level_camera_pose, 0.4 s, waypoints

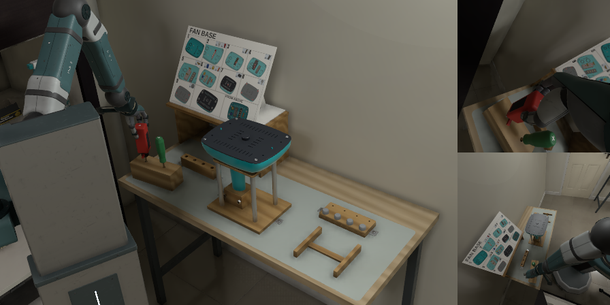R -397 994 1711, 5 100 -1, 24 0 97, 38, tips 17 25 124, 21 76 126, 4 79 126. Base. Camera 1194, -4 54 84, 100 7 0
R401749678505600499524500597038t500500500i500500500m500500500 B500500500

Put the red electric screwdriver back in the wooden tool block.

R401748678504600499524500597057t499485500i500511500m500510500
